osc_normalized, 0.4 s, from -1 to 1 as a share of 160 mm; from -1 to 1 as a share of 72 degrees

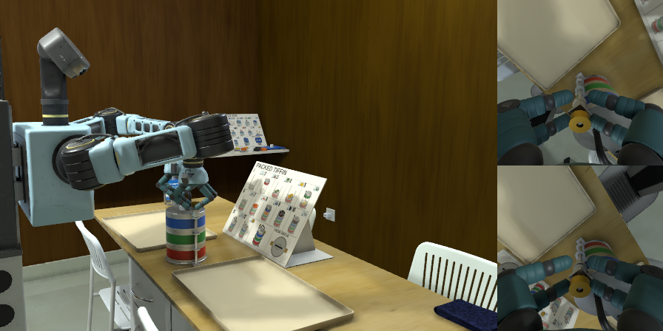R 410 -66 179, 1 0 -100, -75 66 -1, 16, tips 19 -16 109, 19 16 109, -19 19 111, -19 -19 111. L 441 116 179, 0 0 -100, 75 -66 0, 16, tips 19 16 109, 19 -16 108, -19 -19 111, -19 19 111. Base. Camera -167 -1255 524, 54 83 -16, 84 -54 1

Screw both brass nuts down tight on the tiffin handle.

[0.000, 0.005, -0.004, 0.002, -0.001, -0.024, 0.70, 0.000, 0.000, 0.000, 0.000, 0.000, 0.000, 0.000, -0.009, -0.012, 0.000, 0.017, -0.009, 0.002, 0.000, -0.002, -0.001, 0.004, -0.019, 0.71, 0.000, 0.000, 0.000, 0.000, 0.000, 0.000, 0.000, 0.017, -0.004, 0.000, -0.017, -0.007, 0.000, 0.000, 0.000]
